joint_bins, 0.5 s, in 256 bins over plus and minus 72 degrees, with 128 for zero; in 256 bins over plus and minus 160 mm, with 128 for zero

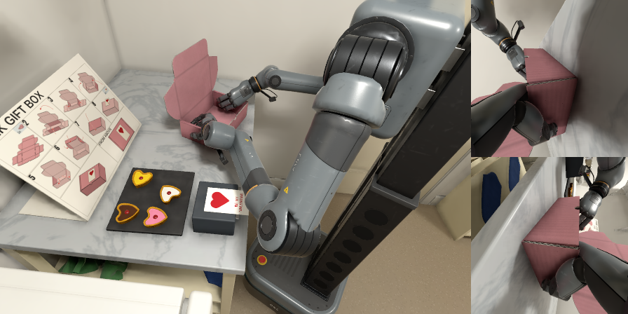R joints -5 22 -28 110 34 -37 -83, 535 -101 27, 77 -2 -64, 2 100 -1, 7, tips 16 35 123, 24 57 124, 6 59 124, -14 60 122. L joints -6 40 -41 113 3 -21 -40, 508 124 40, 80 10 -60, -13 99 -1, 16, tips 16 -34 122, 25 -68 125, 6 -64 123, -14 -62 121. Torso joints 736. Base. Camera 33 660 646, 35 -61 -71, -84 -55 6

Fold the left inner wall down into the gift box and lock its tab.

129 128 128 127 128 128 128 0 128 128 128 128 128 128 128 128 128 128 128 128 128 125 127 121 127 133 127 8 127 136 132 129 122 131 128 125 130 128 128 128 128 128 128 128
